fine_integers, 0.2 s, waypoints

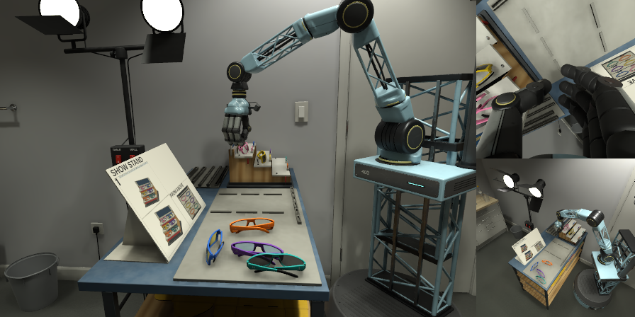R 576 -382 253, 6 2 -100, 93 36 6, 12, tips 0 -19 176, 30 17 178, 0 16 178, -30 17 179. Base. Camera 1189 709 452, -47 -85 -22, -87 49 -3
57649,-38157,25303,17583,25590,792,1209,0,-1908,17568,3034,1695,17816,0,1630,17773,-3034,1668,17850,0,0,0

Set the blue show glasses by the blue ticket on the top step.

61502,-33700,23488,14124,27728,859,1234,0,-1922,17563,3034,1683,17744,0,1557,17764,-3034,1590,17841,4,0,-3
